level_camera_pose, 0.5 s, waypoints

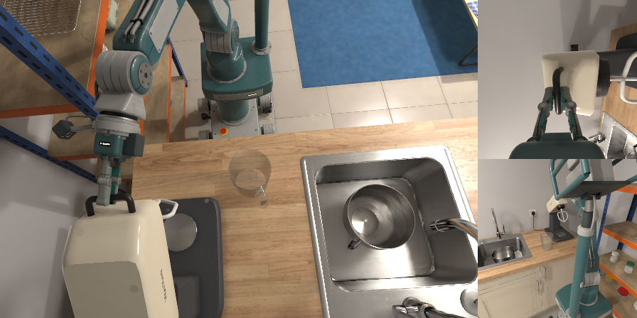R -238 417 96, -15 30 -94, -1 95 31, 10. Base. Camera 1775, -6 93 35, 100 7 0
R441604274485530406499595531010 B500500500

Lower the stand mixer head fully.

R440627290484544412498589545000 B500500501
